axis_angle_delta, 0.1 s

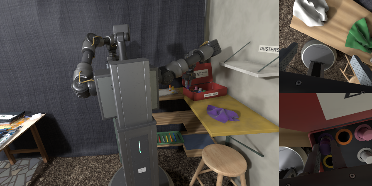R 340 -612 91, 13 0 -99, -3 -100 0, 21. L 553 25 295, 0 0 -100, 0 -100 0, 110. Base. Camera -802 112 548, 91 -20 -36, -25 -97 -8

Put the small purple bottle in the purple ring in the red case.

right position: 0.0 0.0 -1.3; gripper: 1.1
left position: 0.0 0.0 0.0
base: 0.0 0.0 0.0
